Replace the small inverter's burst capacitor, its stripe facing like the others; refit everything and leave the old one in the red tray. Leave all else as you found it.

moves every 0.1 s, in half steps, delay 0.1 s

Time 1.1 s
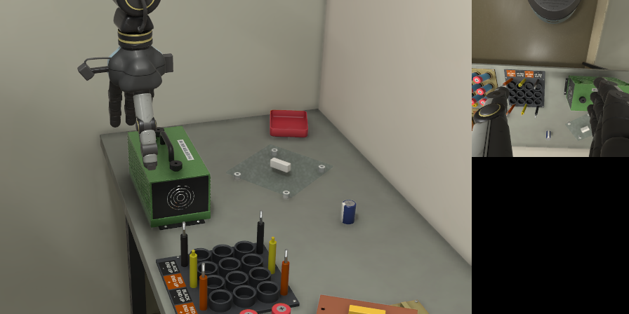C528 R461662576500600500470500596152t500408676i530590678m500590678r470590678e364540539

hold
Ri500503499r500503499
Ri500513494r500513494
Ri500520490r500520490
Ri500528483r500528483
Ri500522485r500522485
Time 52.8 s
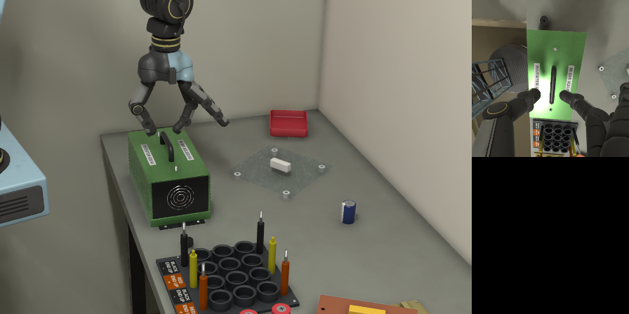C528 R468686636496600499595504530035t500469676i530624657m500528678r470624657e413528587

hold
R500516502t500503500m500496500
R500532502t500504500m500495500
R502544502t500504500m500495500
R502542500500502500500t500504500m500495500e538514513
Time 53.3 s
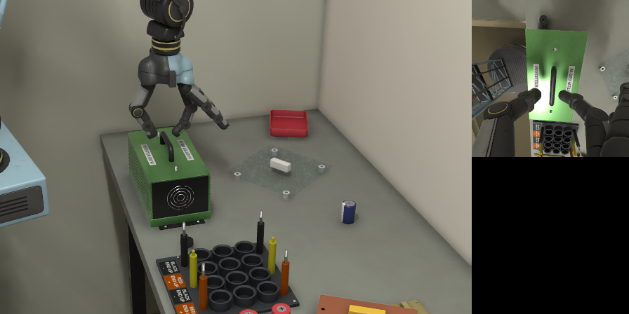C528 R468690637496600499595504530029t500472676i530624657m500524678r470624657e417530589

R500532500t500504500m500495500
R500522500t500504500m500495500
R500512500t500504500m500495500
Rt500504500m500495500
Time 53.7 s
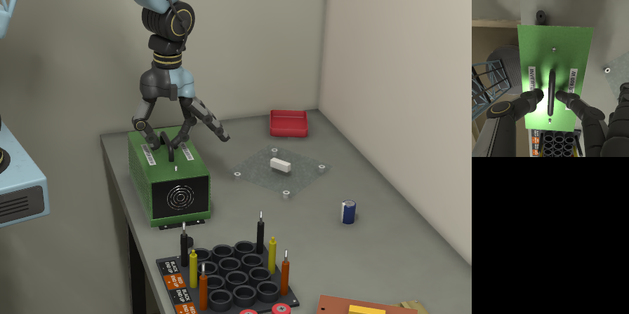C528 R468695637496600499596504529020t500476676i530624657m500519678r470624657e422532591

Rt500504500m500495500
Rt500504500m500495500
Rt500504501m500495500
Rt500504501m500495500
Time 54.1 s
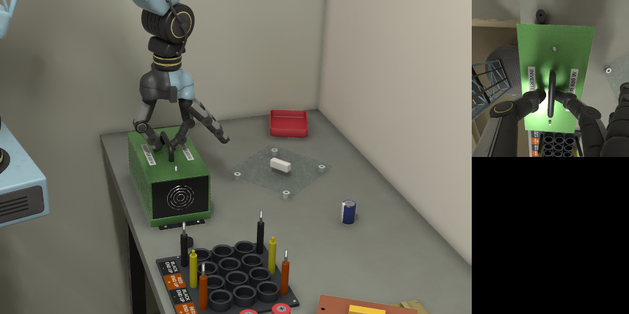C528 R468696637496600499596504529009t500481675i530624657m500513678r470624657e422532591

Rt500504500m500495500
Rt500506500m500496500
Rt500506500
Rt500505500m500499500
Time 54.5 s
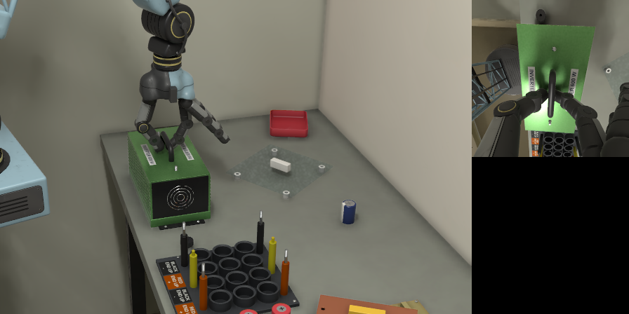C528 R468696637496600499596504529000t500486676i530624657m500509679r470624657e422532591

Rt500501500m500497499
R500490500t500506497i500497502m500487494r500497502
R500474500t500512494i500493506m500478489r500493506
R500448500t500516492i500492506m500472485r500492506
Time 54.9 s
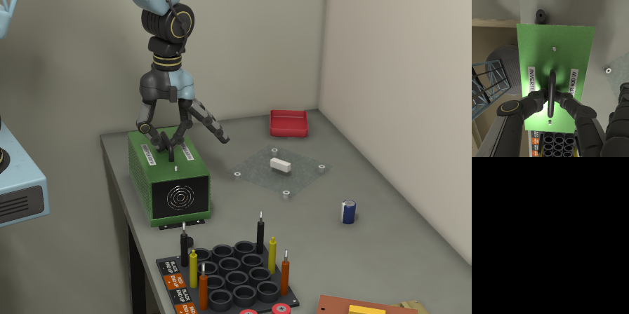C528 R468695637496600499596504529000t500488676i530622659m500508679r470622659e421531590

R498420500i500492506m500474486r500492506
R500394500t500516492i500492506m500475486r500492506
R500382500i500492505m500480489r500492505
R502380502t500513494i500492505r500492505
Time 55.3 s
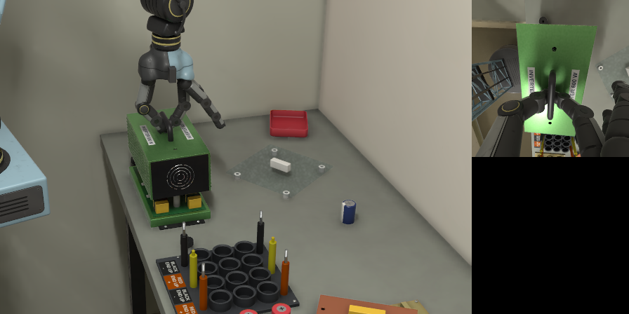C528 R468679637497600499596503529000t500492674i530613666m500502676r470613666e407526583

R502382500i500492505r500492505
R515394494500494500500i500492505m500479488r500492505
R541414480500484500500i500492505r500492505
R570444466500474502500i500491504r500491504
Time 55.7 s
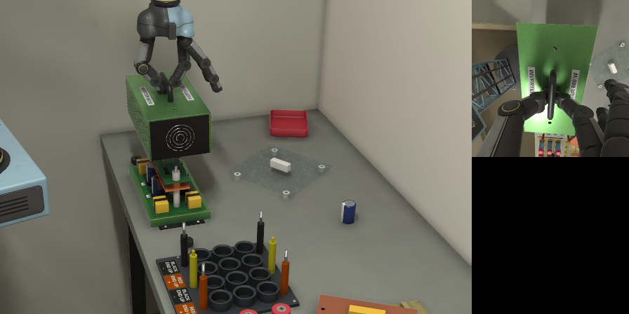C528 R470657636497600499595503532000t500492674i530603672m500502677r470603672e394523577

R591474456500466502500
R600498451498460500500
R602508449498460498500
R603514446500460498500
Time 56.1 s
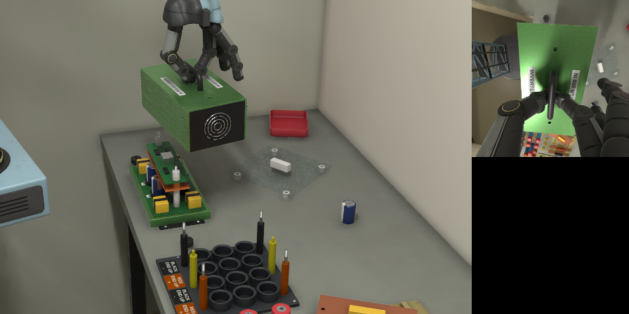C528 R487653627496600498584504554000t500492674i530595675m500502677r470595675e405525578

R602516449500460500500
R602516449500460498500
R602516449500460498500
R602516449500460498500
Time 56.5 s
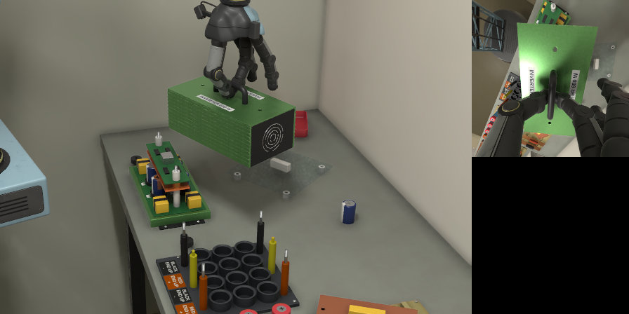C528 R505656618497600497569504572000t500492674i530595675m500502677r470595675e416528579

R602516449500460498500
R602516449500460498500e576530481
R600514449500460498500
R599514447502460498500
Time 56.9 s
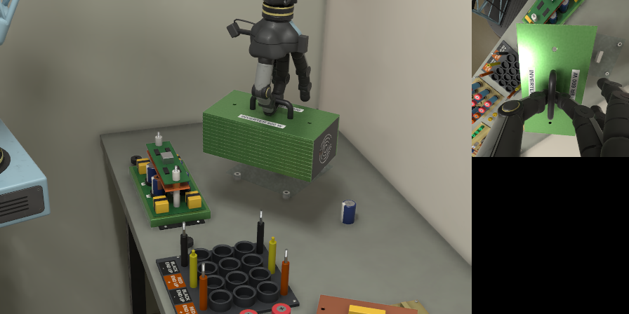C528 R528661606498600496543504590000t500492674i530595675m500502677r470595675e435535575

R600514449502462498500
R602516449500462498500
R602516449500460498500
R602518451500460498500
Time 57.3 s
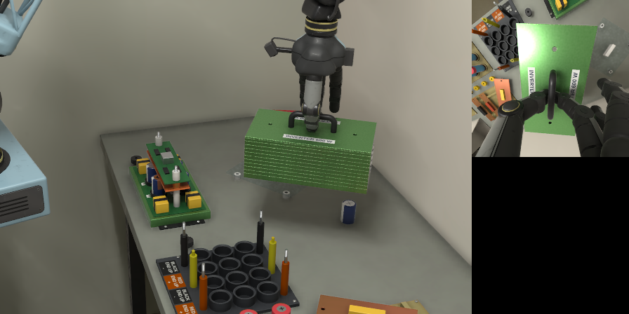C528 R548665595499600496517504598000t500492674i530595675m500502677r470595675e451544571

R600518449500460498500
R600522449500462498500
R598530451500462498500
R592542454500464498500
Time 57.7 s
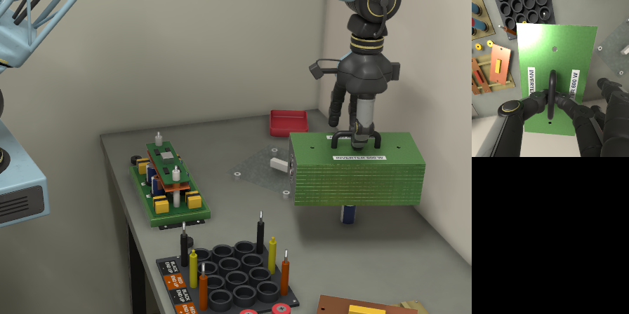C528 R566669586499600496493504600000t500492674i530595675m500502677r470595675e462553566

R581556460500468498500
R558574469500476498500
R530592485
R508596499500496498500
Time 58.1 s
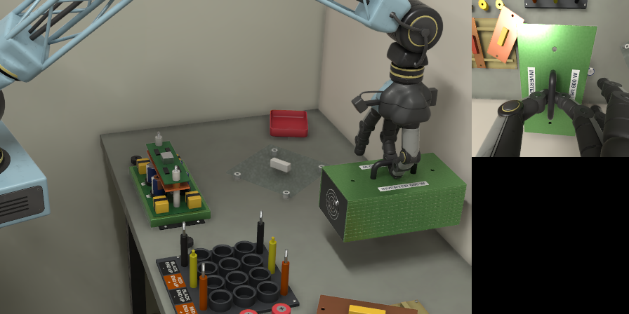C528 R583683577500600496470504595000t500492674i530595675m500502677r470595675e478570561

R497588505
R496570503
R498550500
R498528500
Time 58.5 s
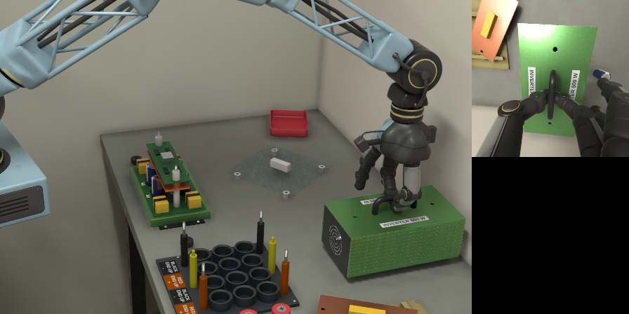C528 R583699577501600496469504595000t500492674i530595675m500502677r470595675e482575561

Ri500499501m500478488r500499501
Rm500477487
hold
hold
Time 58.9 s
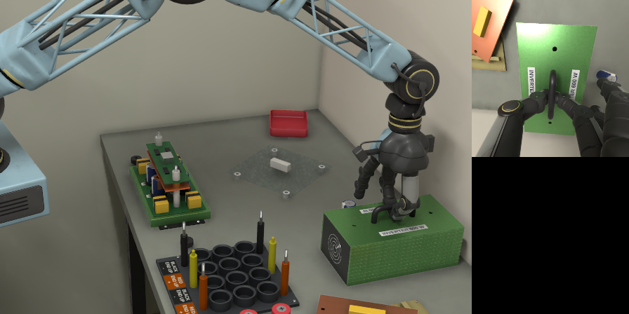C528 R583702577501600496470504595000t500492674i530594676m500502677r470594676e483576561

R498502500t500505498i500514492m500492495r500514492
R498500500t500497501i500517491m500504501r500517491
Rt500493501i500517490m500508501r500517490
Rt500490501i500515490m500511501r500515490
Rt500488501i500513490m500515501r500513490
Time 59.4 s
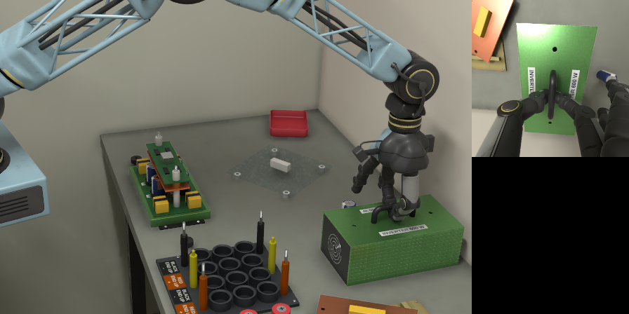C528 R583702577501600496470504595000t500490675i530610668m500506677r470610668e483576561

Rt500486501i500510492m500519501r500510492
R500500500t500484501i500507495m500520501r500507495
Rt500486501m500517501
R500500500t500495500m500513501
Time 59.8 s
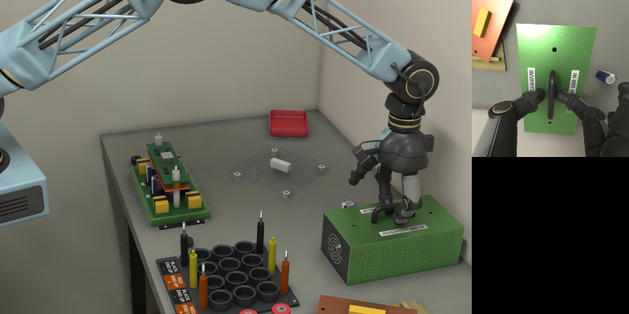C528 R583702577501600496470504595028t500473676i530624657m500524677r470624657e483576561

R500498500t500501500
R500494500t500505500m500505502
R500488502m500501502
R500480500t500503500m500495501
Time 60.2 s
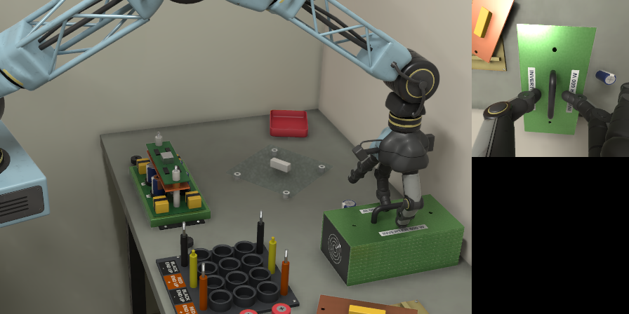C528 R583702577501600496470504595039t500471676i530625657m500533678r470625657e483576561

R500476500m500491500
R500482500m500492499
Rm500494499
hold
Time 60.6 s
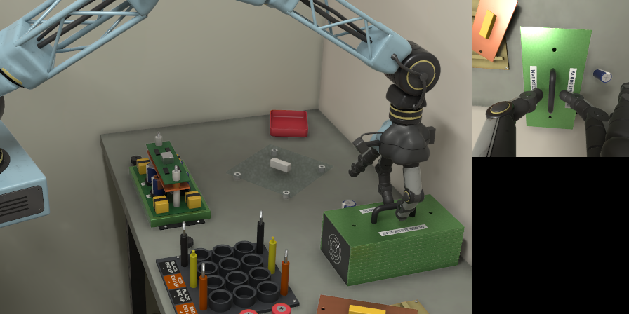C528 R583698577501600496470504595028t500474676i530625657m500526678r470625657e481574561

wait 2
Rt500497501m500503501
Rt500481506m500519505
Rt500457506m500543505
Rt500442500m500556500
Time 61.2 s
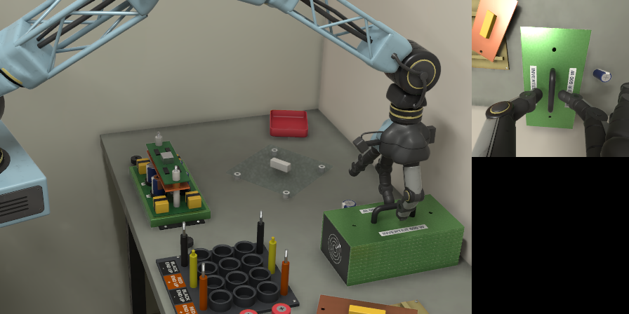C528 R583698577501600496470504595046t500465679i530625657m500534681r470625657e481574561

Rt500453496m500549495
Rm500529494
Rt500484495
hold
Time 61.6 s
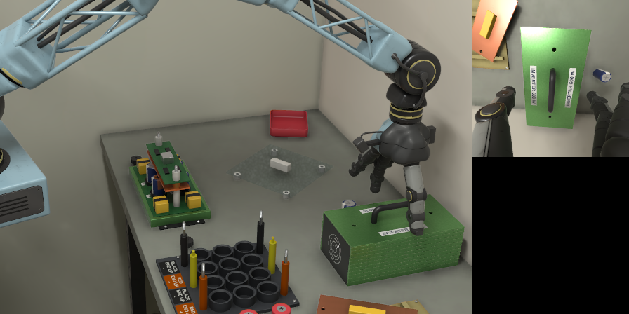C528 R583698577501600496470504595148t500416679i530625657m500587679r470625657e481574561

hold
R500484500t500501499m500497500
R498466500t500505499m500493500
R487442508502504500500t500509499m500490500
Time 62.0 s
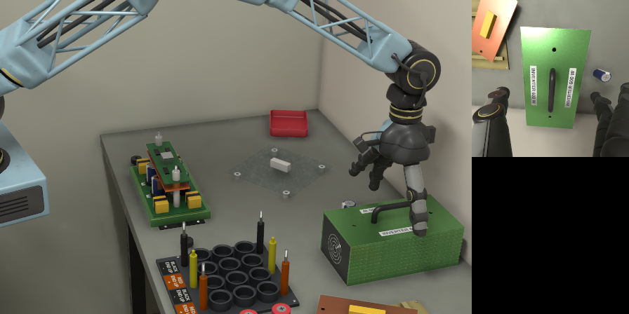C528 R583696577501600496470504595152t500410676i530625657m500588678r470625657e480573561

R470428519502510500500t500510500m500490500
R445434536502520500500t500510500m500490500
R423452552502530502500t500508500m500490500
R406476560502534502500t500507500m500489500
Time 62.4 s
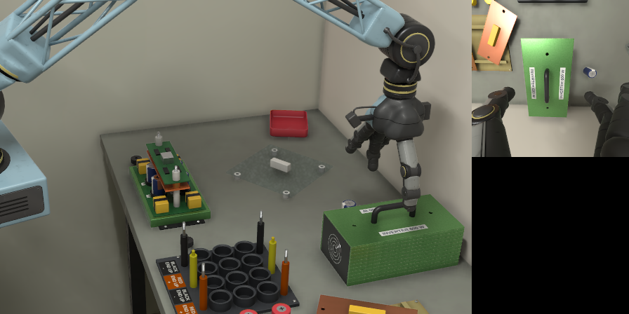C528 R576684582501600497479503598130t500422676i530625657m500575678r470625657e471561564

R402490561504536501500t500506500m500489500
R400498563504536501500t500506500m500489500
R402500563504536501500t500507499m500489499
R402500565504536501500t500508499m500489499
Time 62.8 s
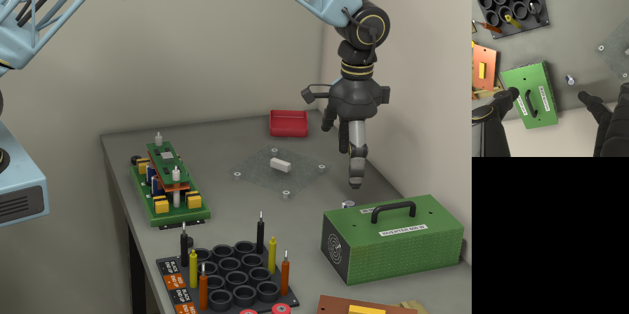C528 R557682595501600500504500600110t500429677i530625657m500562678r470625657e459550571

R402500563504536501500t500508499m500489500
R402500563504536501500t500509500m500489499
R402500563504536501500t500509500m500488493
R402500563504536501500t500509500m500488488
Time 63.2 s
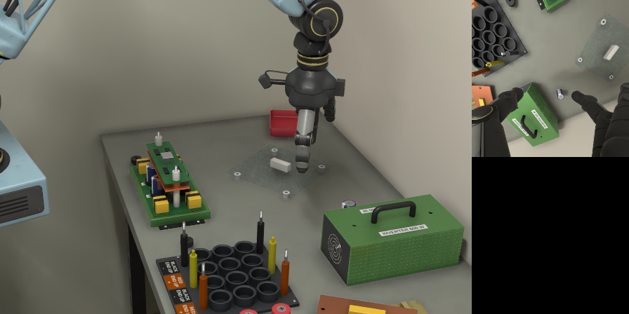C528 R537682608501600502529498596087t500438676i530625657m500548677r470625657e447542577

R402500563504536499500t500509500m500489485
R402500563504536499500t500509500m500490489
R402500563504536499500t500510496m500496494
R402500563504536499500t500511491m500497498
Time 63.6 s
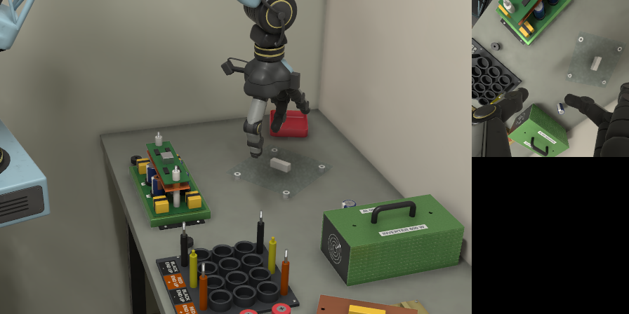C528 R520682619503600504549495587064t500447676i530625657m500534662r470625657e437537581

R402500563504534499500t500511486m500496499
R402500563502534500500t500511485
R402500563502536498500t500510490
R402502565504536497500t500505499m500498499
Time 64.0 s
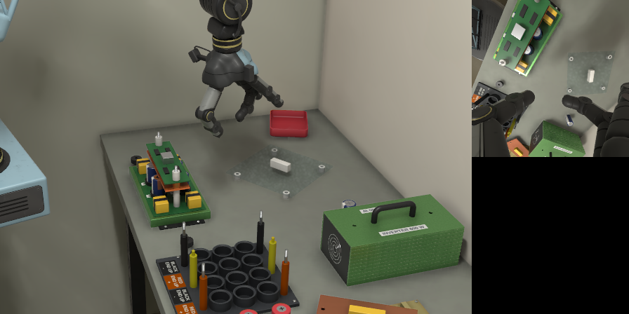C528 R498682633506600505571492570043t500463661i530625657m500529660r470625657e421531588

R402502565504536497500t500500504i500496503m500492497r500496503
R402506563502536500500t500496501i500500499m500500501r500500499
R404512563502536498500t500500498i500501499m500502501r500501499
R408524560502534498500t500502497
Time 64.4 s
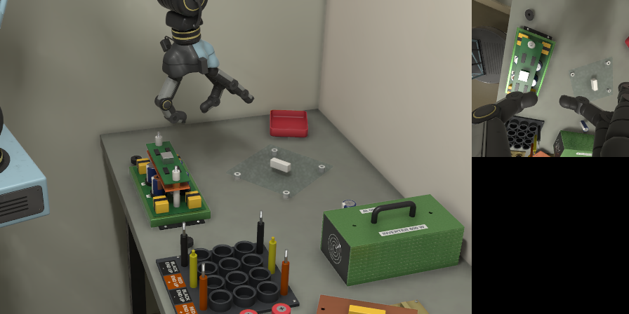C528 R481682645509599505585490552037t500465661i530622659m500525659r470622659e413529591

R415536555502530498500t500503498
R439552541502522500500
R461562526502514500500t500503499
R485558510
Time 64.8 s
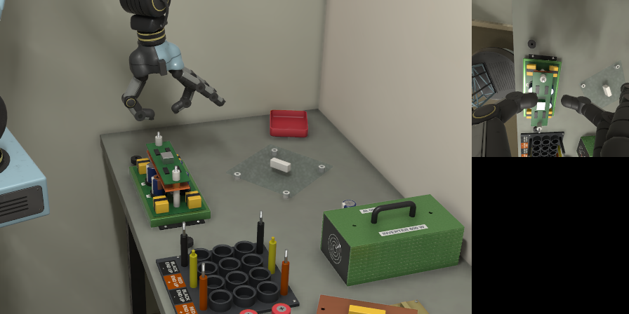C528 R464691657512599503594488532039t500467658i530625657m500529660r470625657e410531601

R494544503t500502500
R500524498
hold
R500500500
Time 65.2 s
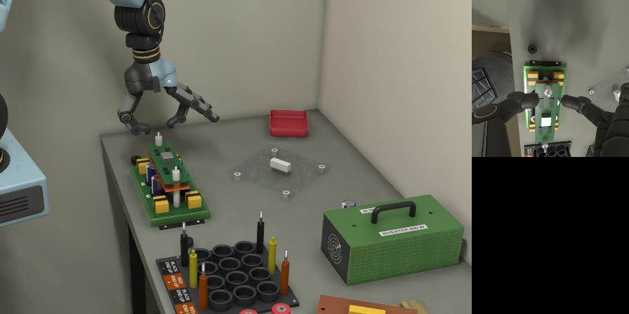C528 R463699657512599504594488531037t500469658i530625657m500529660r470625657e413533606

hold
hold
hold
R500512498t500501500m500499500
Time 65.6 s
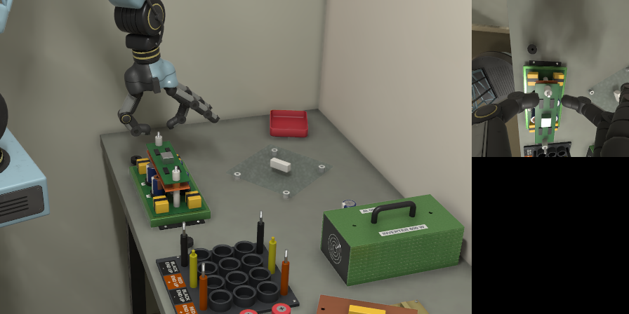C528 R463699658512599504594488531037t500469658i530625657m500529660r470625657e413533606

R500524500t500504500m500495500
R500532500t500505500
R502530502500502500500m500495500
R500524500t500503500m500495500
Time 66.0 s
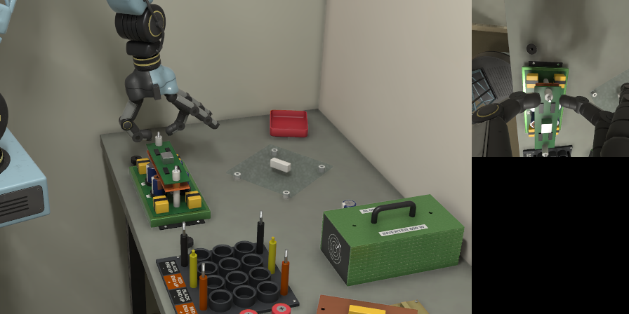C528 R463703658512599504594488531030t500472658i530625657m500525660r470625657e416534609

R500516500t500503500m500495500
R500508500t500503500m500495500
Rt500504500m500495500
Rt500504499m500495500
